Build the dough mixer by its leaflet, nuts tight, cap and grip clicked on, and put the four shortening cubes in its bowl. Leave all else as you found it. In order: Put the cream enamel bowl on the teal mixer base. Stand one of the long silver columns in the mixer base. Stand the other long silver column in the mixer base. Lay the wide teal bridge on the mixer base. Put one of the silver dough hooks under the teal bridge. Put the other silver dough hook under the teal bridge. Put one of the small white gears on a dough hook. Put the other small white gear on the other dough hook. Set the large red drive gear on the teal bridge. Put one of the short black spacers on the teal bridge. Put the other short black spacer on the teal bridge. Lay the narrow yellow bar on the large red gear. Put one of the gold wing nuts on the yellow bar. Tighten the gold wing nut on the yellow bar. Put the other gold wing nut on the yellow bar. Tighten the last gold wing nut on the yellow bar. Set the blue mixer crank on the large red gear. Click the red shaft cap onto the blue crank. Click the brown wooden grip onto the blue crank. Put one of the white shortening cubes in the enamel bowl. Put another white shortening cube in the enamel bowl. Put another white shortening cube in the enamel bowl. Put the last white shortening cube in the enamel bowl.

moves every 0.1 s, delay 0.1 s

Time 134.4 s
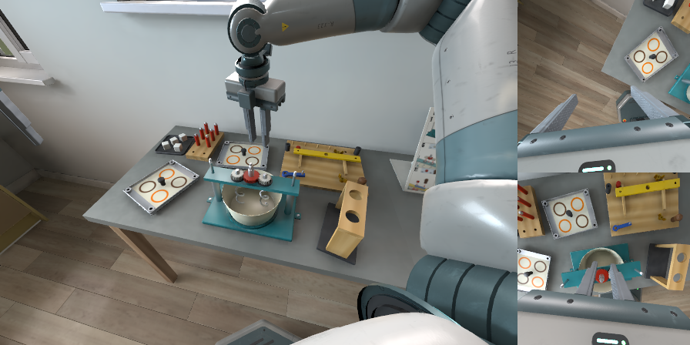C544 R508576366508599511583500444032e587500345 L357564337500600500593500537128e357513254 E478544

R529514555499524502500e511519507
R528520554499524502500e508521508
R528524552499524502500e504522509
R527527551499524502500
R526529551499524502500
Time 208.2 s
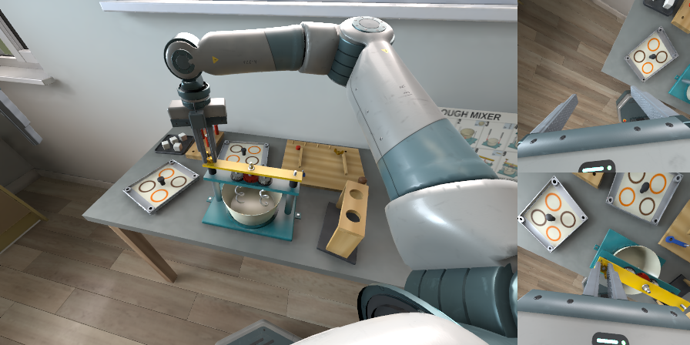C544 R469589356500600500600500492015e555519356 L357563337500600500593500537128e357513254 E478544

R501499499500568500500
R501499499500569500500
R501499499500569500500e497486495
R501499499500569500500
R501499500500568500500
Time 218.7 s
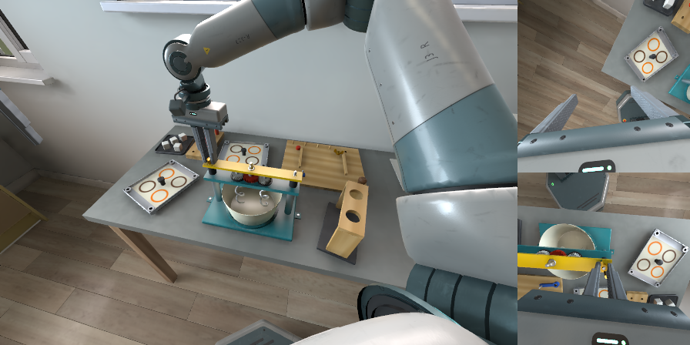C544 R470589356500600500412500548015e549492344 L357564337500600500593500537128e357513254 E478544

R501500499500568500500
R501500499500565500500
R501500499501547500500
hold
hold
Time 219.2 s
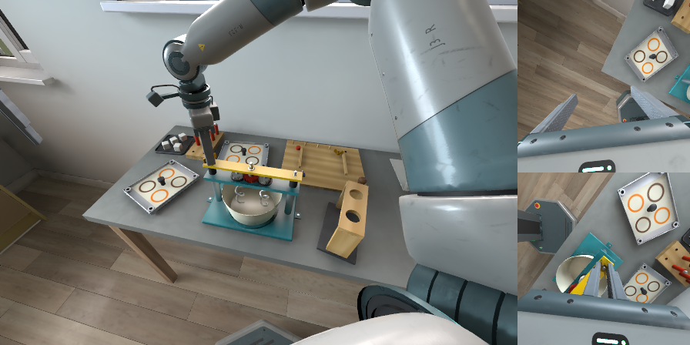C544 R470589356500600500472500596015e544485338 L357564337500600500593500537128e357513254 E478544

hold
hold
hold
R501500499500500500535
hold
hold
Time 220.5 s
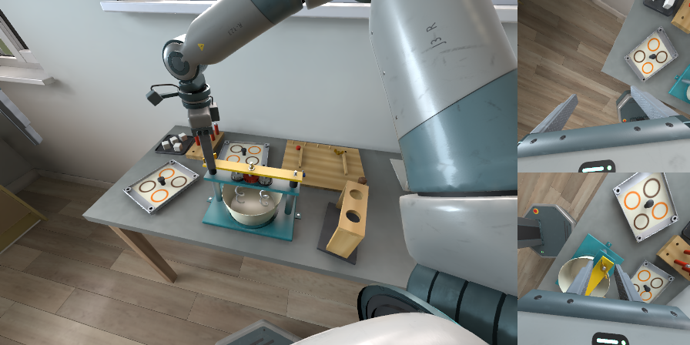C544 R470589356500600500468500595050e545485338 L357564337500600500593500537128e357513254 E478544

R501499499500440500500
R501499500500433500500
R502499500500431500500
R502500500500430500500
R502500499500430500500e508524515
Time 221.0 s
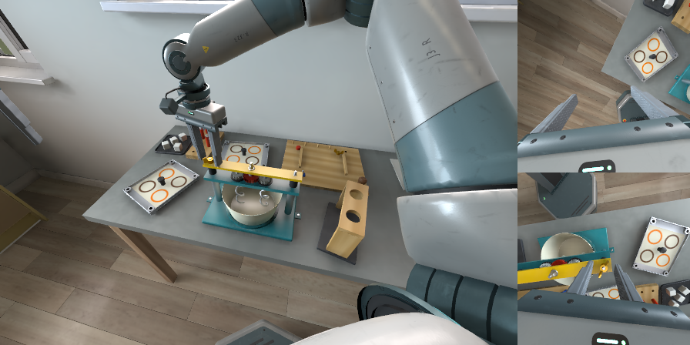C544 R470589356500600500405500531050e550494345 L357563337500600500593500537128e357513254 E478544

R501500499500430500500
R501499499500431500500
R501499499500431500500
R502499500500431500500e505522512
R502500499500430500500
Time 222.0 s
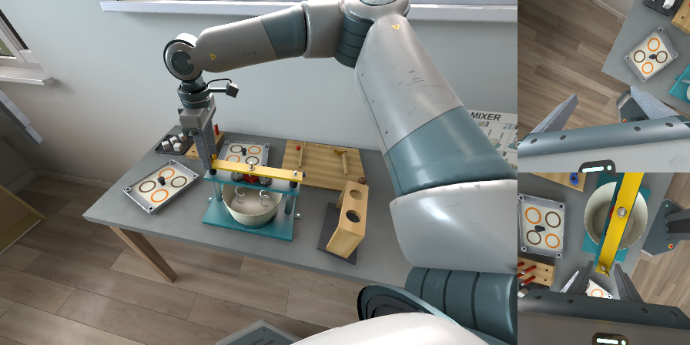C544 R470589356500600501512501401050e554511354 L357564337500600500593500537128e357513254 E478544

R501500499500474500500
R501500499
hold
hold
R502499499500501500460
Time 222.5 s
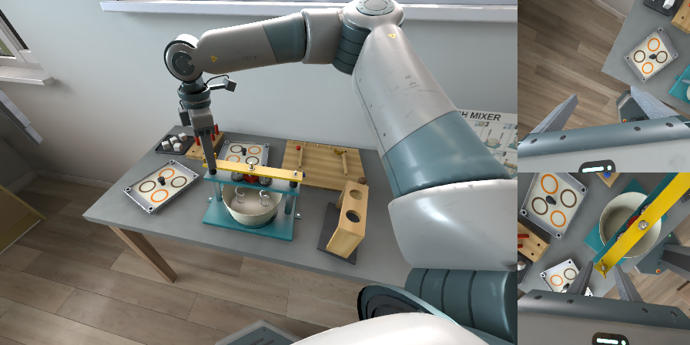C544 R470589356500600501535500406050e555513354 L357564337500600500593500537128e357513254 E478544

R502499499500501500460
R501499499500500500469
hold
R501499499
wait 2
R501499499500518500500e498495498
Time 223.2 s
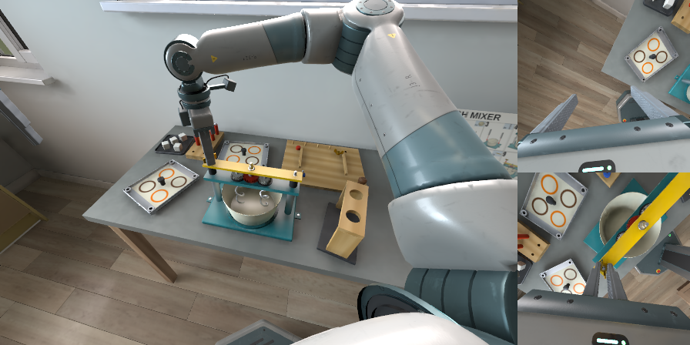C544 R470589356500600501534501406015e555513354 L357564337500600500593500537128e357513253 E478544

R501499499500535500500
R501499499500549500500
R501499499500553501500
R501499499500554501500e497487494
R501499499500554501500
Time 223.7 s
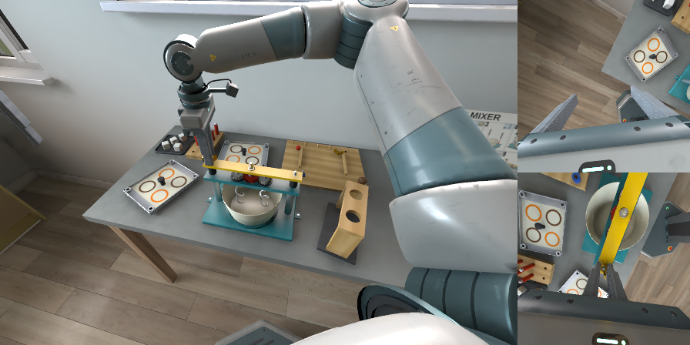C544 R470589356500600500481500402015e554508353 L357564337500600500593500537128e357513253 E478544

R501499499500554500500
R501499499500553500500
R501499499500549500500
R501499499500544500500e495488494
R502499499500541500500
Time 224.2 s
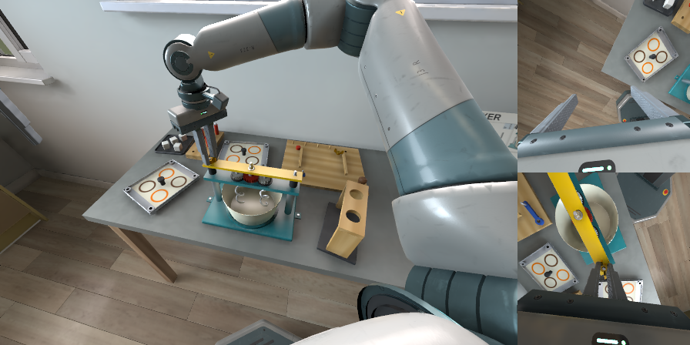C544 R470589356500600500420500441015e553502350 L357563337500600500593500537128e357513253 E478544

R501499499500540500500
R501499499500540500500
R501499499500540500500
R501499499500540500500
R501499499500540500500
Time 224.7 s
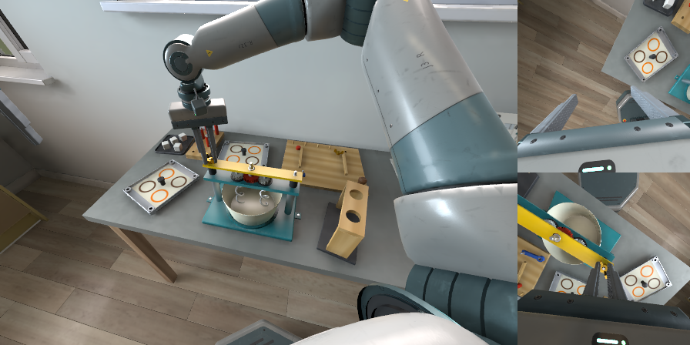C544 R470589356500600500401500490016e551498347 L357564337500600500593500537128e357513253 E478544

R501499499500534500500e494489493
R501499499500527500500
R501499499501521500500
R501499499501519500500
R501499499500518500500
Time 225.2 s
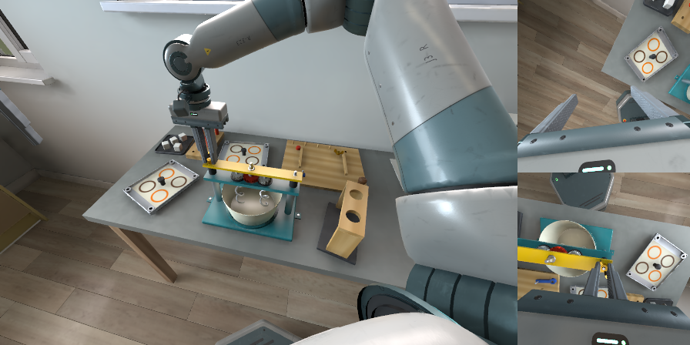C544 R470589356500600500403500525016e550494345 L357564337500600500593500537128e357513253 E478544

R501499499500518500500
R501499499500519500500
R501499499500519500500
R501499499500519500500
R501499499500519500500
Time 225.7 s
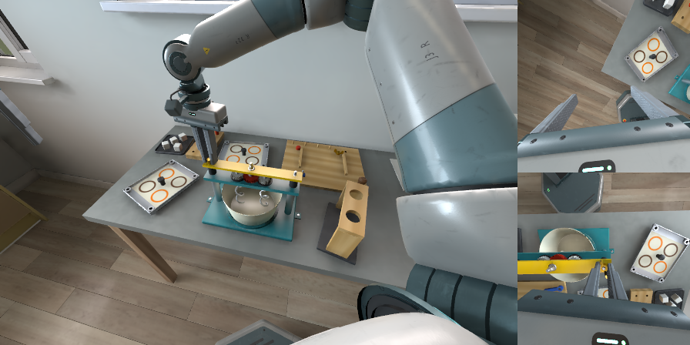C544 R470589356500600500409500541016e549493344 L357564337500600500593500537128e357513253 E478544

R501499499500500500500
hold
hold
hold
hold
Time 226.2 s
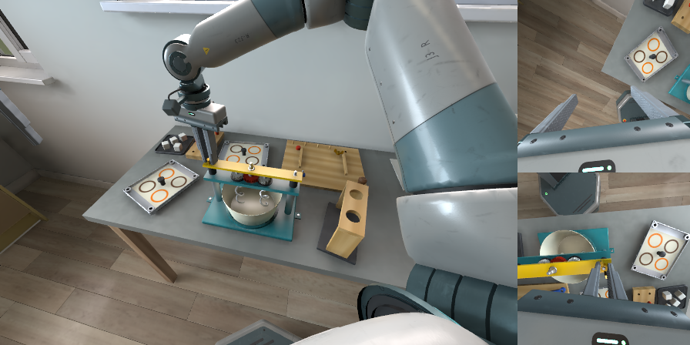C544 R470589356500600500410500543016e549493344 L357564337500600500593500537128e357513253 E478544

R501499499500500500516
hold
hold
hold
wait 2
R502493500
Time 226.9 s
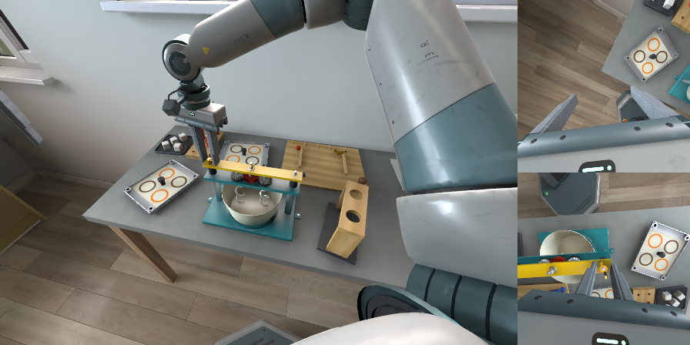C544 R470589356500600500410500543032e549493344 L357564337500600500593500537128e357513254 E478544

R502485500500499500500
R503473500500495500500
R506466501500490500500
R514465506500485501500
R524470511500480500500
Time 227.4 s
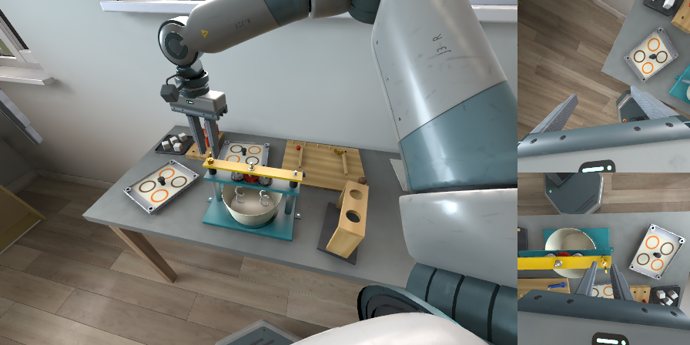C544 R471580357500600500406500534032e553490343 L357564337500600500593500537128e357513254 E478544

R532479515500477500500
R537487517500476500500
R538494518500476500500
R539498518500475500500
R540501518500475500500e533514505
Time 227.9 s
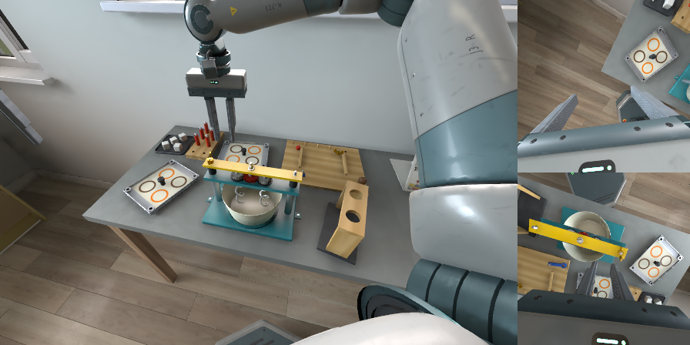C544 R485574364500600500400500500032e567493345 L357564337500600500593500537128e357513254 E478544

R540503519500475500500
R540505518500476500500
R539506518500476500500
R539507518500476500500
R539508518500476500500
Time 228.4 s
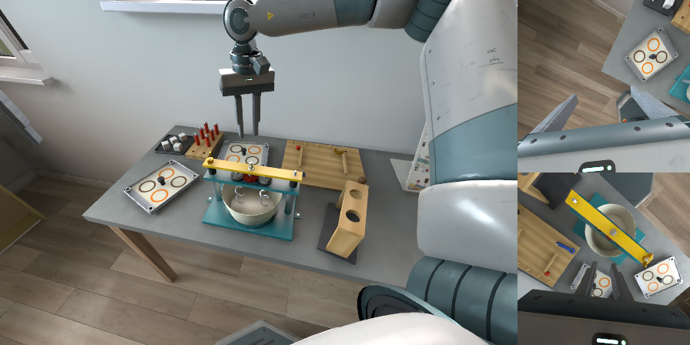C544 R501576372499600500406499465032e582500346 L357563337500600500593500537128e357513254 E478544

R539509518501475500500
R538509517501475500500
R539510516500475499500e526516499
R538510516500476499524
R539510516500476500500
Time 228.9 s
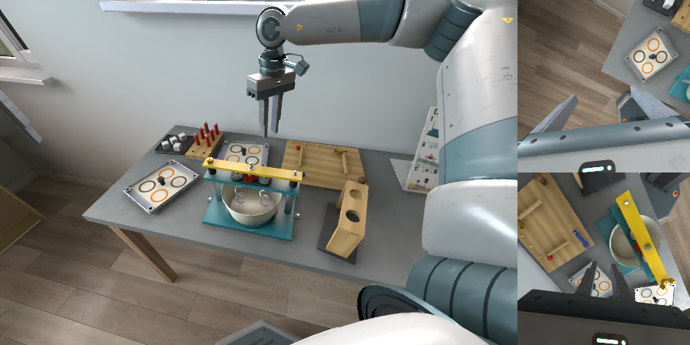C544 R517580379500600500424500435044e595507345 L357563337500600500593500537128e357513254 E478544

R539510515500476500500
R540511514500476500500
R540511513500476500500
R539511513501475500500
R539510514501475500500e522514494
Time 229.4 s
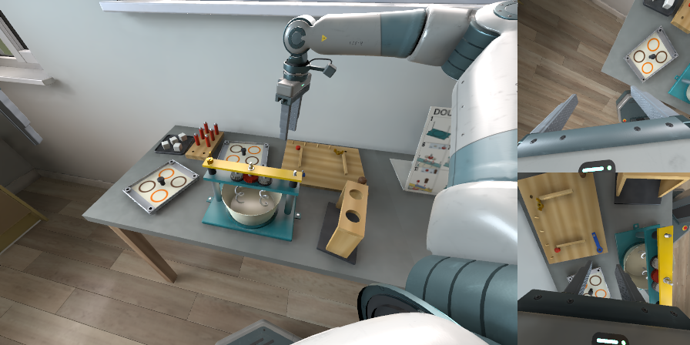C544 R533585386499600500452499413056e608515343 L357563337500600500593500537128e357513254 E478544

R538510515501475500500
R538510517500476499500
R538510518500476499500
R537510519500476499500
R537509519500475500500
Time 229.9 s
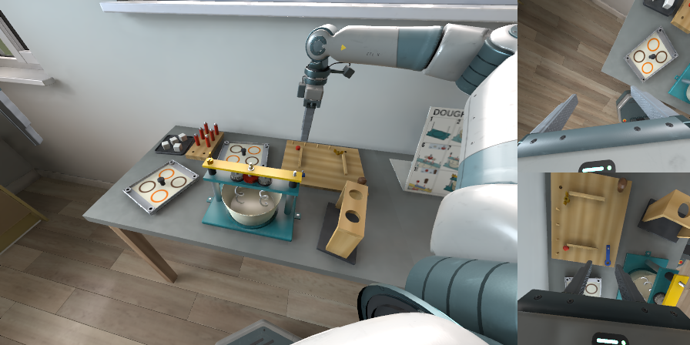C544 R549590393500600500485500401056e616522340 L357564337500600500593500537128e357513254 E478544

R536509519500475500500
R536509520501475500500
R536510520501476500500e508509497
R536511520501476500500
R536511520501476500500
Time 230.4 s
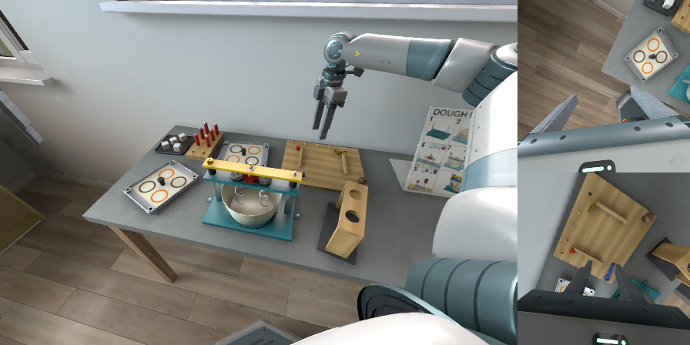C544 R564595402499600500521500402056e621527338 L357564337500600500593500537128e357513254 E478544

R536511520501475499500
R535512520500475499500
R535513520500475499500
R534514520500476500500
R534515519501476500500
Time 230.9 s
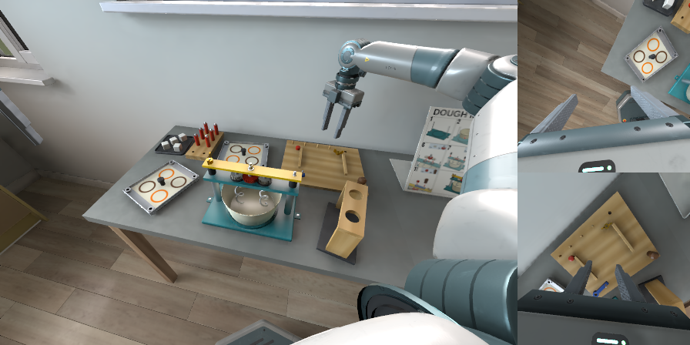C544 R578600410499600499554500416056e623531338 L357564337500600500593500537128e357513254 E478544

R534517519501475500500
R533519518501475500500
R531521517501475499500
R528524516501476499500e493510507
R525527515501476499500e491511509
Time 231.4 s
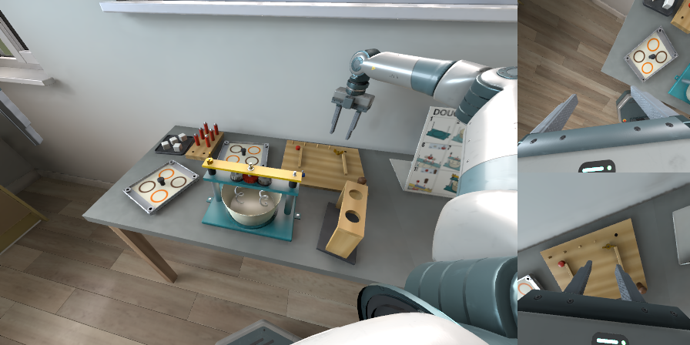C544 R592609418499600500580500440056e623536339 L357564337500600500593500537128e357513253 E478544

R520532511500480500500e491513508
R514534507501485500500
R508530503
R503521501
R501511500
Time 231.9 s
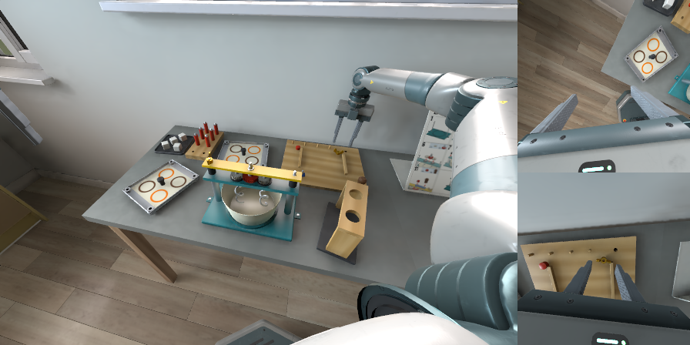C544 R598621422499600500590500457056e622541340 L357563337500600500593500537128e357513253 E478544

hold
hold
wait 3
R499498498
R498498498
hold
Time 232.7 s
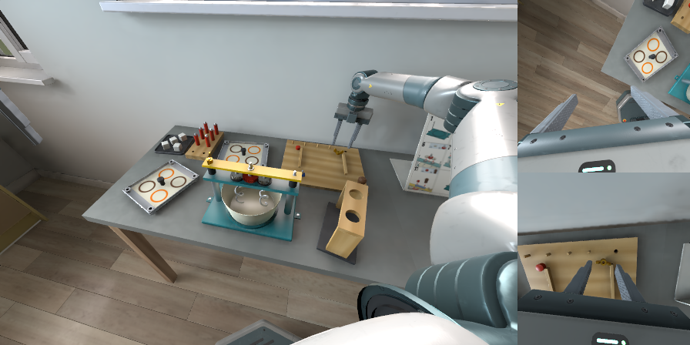C544 R597623422500600500590500457056e622541340 L357563337500600500593500537128e357513253 E478544

hold
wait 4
R499503499
R499509499500499500500
R500517499
R500521499
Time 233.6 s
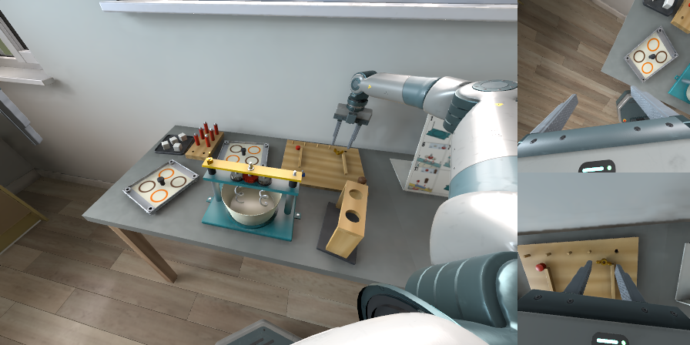C544 R597625422500600500590501457056e621543341 L357563337500600500593500537128e357513254 E478544

R500519498
R499513499
R500507498
hold
hold
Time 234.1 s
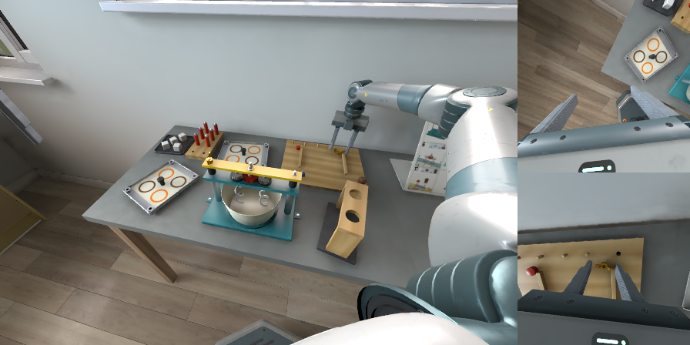C544 R597631422500600500591500458056e621545341 L357563337500600500593500537128e357513253 E478544

hold
R499498499500500500473
hold
hold
hold
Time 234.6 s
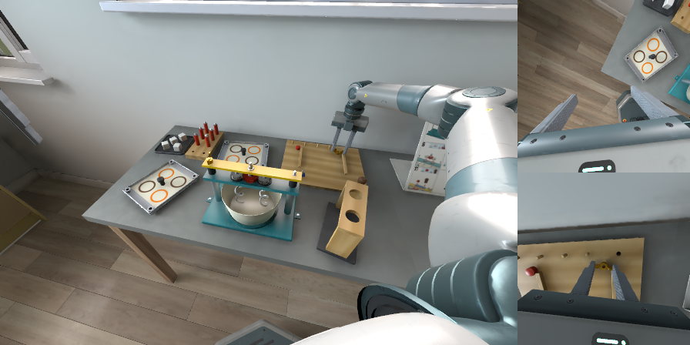C544 R597631422500600500591500458040e621545341 L357563337500600500593500537128e357513253 E478544

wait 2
R500492499
R500484498500499499500
R498470496500496499500
R495459492500491500500
R487451483500485500500
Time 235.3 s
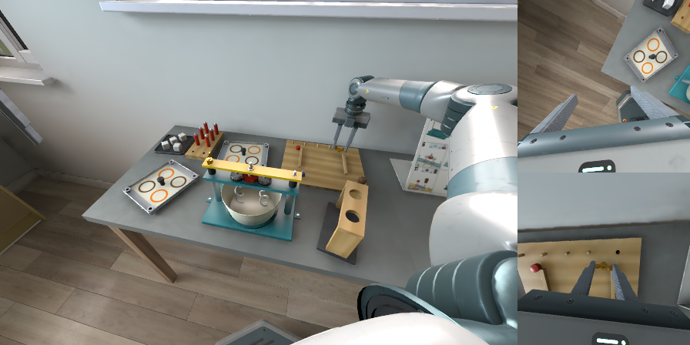C544 R597624421500600500592500461040e622542340 L357563337500600500593500537128e357513253 E478544

R478448473499481500500e511477488
R471450464499478500500
R466453458499476500500
R464458454499476500500
R462460453499475500500
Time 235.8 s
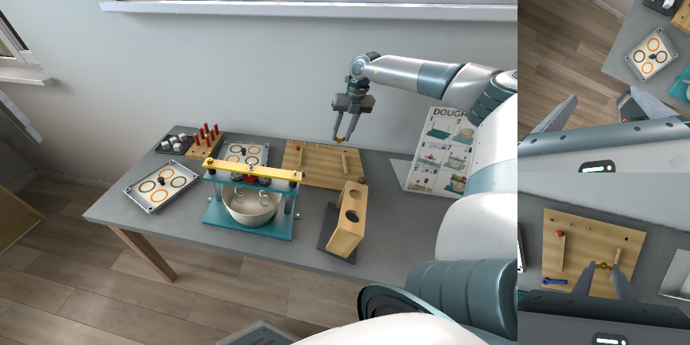C544 R585604408500600501600500491040e629534334 L357563337500600500593500537128e357513254 E478544

R462461452499475500500
R461461452499476500500
R461462452499476500500e499485497
R460462452499476501500e496483499
R460463452499475501500e493481501
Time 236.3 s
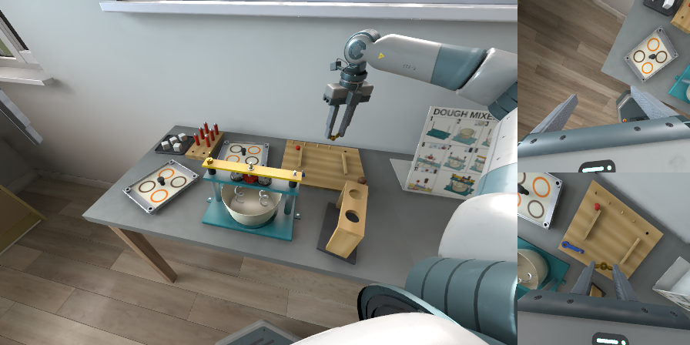C544 R569588389501600501597499526040e631529330 L357563337500600500593500537128e357513254 E478544

R460464451498475500500
R459466450498476500500
R458468449499476500500
R458472448499476500500
R457476447499475500500e480479509
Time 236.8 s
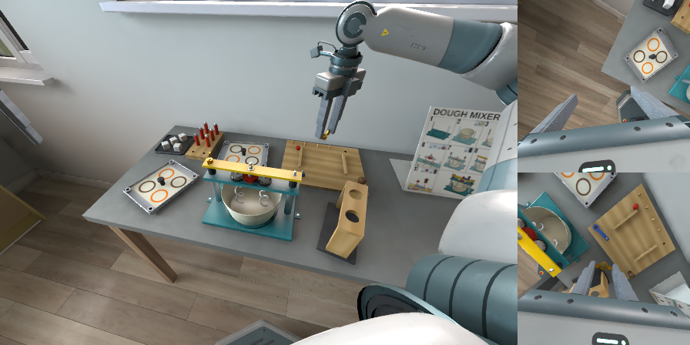C544 R552575369501600501582499558040e627522331 L357563338500600500593500537128e357513254 E478544

R456482446499475500500e478478510
R455489445499476501500e474479512
R457500448498477501500e473485514
R462510453498479501500e474491515
R472521465498482500500e480498514
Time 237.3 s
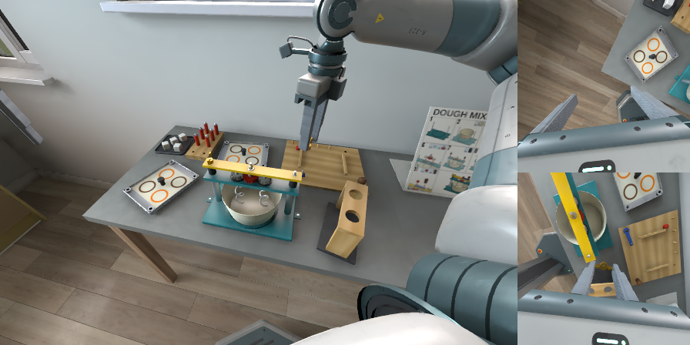C544 R535572348501600501558499582040e618514336 L357564338500600500593500537128e357513254 E478544

R482528477499486500500
R491528488499491501500
R497522494
R500512497
R500505498
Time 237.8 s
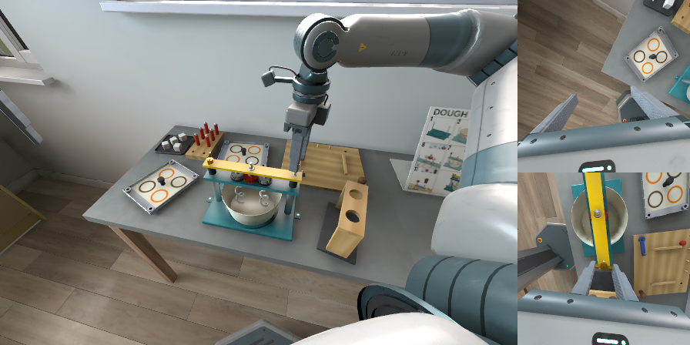C544 R530582342500600499547500588040e615517339 L357563337500600500593500537128e357513254 E478544

hold
hold
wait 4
R501500499
hold
hold
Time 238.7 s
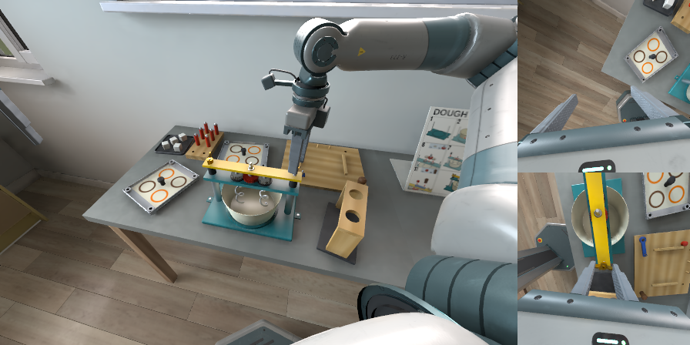C544 R530582342500600500547500588040e615517339 L357563338500600500593500537128e357513254 E478544

hold
R501499499
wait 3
R501500500
R501502500
R500504499
R500505499
R500505499
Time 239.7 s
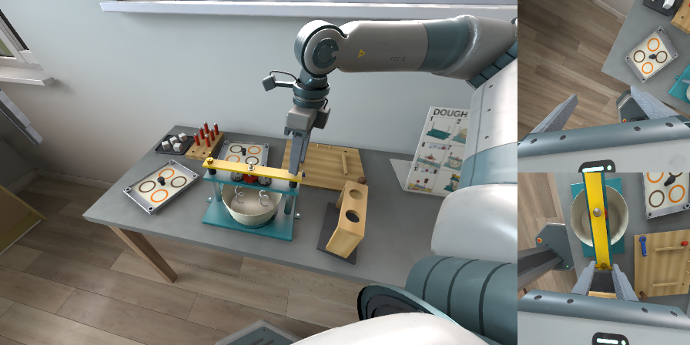C544 R530583343500600499547500588040e615518339 L357563338500600500593500537128e357513254 E478544

R501505499
R501505499
R501504499
R500503499
hold
